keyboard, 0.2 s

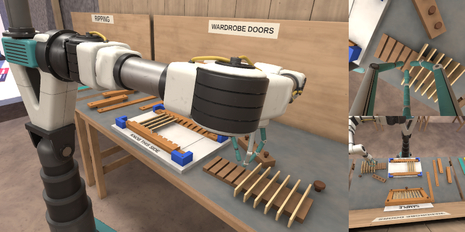R 238 467 648, -5 100 4, 73 6 -68, 21, tips 0 -17 200, 15 9 199, -15 8 200. Base. Camera 549, 0 42 91, 100 0 0

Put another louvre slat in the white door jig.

> d6 f15 s7 k1 l1
